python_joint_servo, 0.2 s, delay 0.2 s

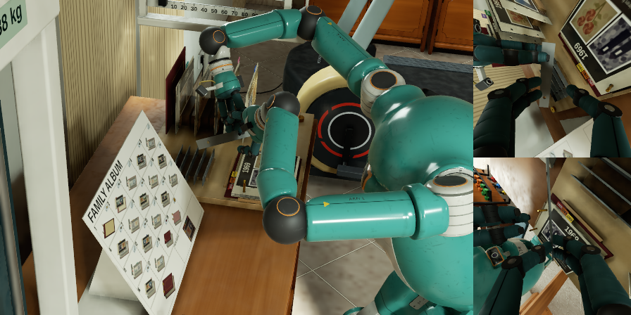R joints 104 96 -74 100 142 -86 92, 430 -272 142, -25 58 -77, 32 -71 -63, 0, tips 0 -7 145, 12 6 146, -12 6 146. L joints 108 27 -56 109 61 -71 41, 445 -204 160, 32 -65 -69, -33 61 -72, 38, tips 0 31 145, 12 -24 147, -12 -23 146. Torso joints 393. Base. Camera 691 1389 1104, -13 -84 -53, -99 12 5
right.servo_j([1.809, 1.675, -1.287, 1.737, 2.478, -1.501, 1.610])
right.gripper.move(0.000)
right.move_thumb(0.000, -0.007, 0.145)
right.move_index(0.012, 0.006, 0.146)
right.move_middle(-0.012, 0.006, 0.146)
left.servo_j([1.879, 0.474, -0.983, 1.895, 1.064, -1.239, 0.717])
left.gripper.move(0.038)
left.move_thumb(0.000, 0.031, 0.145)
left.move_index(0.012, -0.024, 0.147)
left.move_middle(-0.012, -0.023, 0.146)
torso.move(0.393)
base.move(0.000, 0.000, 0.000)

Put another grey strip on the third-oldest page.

right.servo_j([1.801, 1.686, -1.287, 1.749, 2.498, -1.489, 1.623])
right.move_thumb(0.000, 0.013, 0.133)
right.move_index(0.012, -0.010, 0.138)
right.move_middle(-0.012, -0.010, 0.138)
left.servo_j([1.844, 0.497, -0.974, 1.875, 1.062, -1.146, 0.600])
left.gripper.move(0.034)
left.move_thumb(0.000, 0.026, 0.145)
left.move_index(0.012, -0.025, 0.146)
left.move_middle(-0.012, -0.025, 0.146)
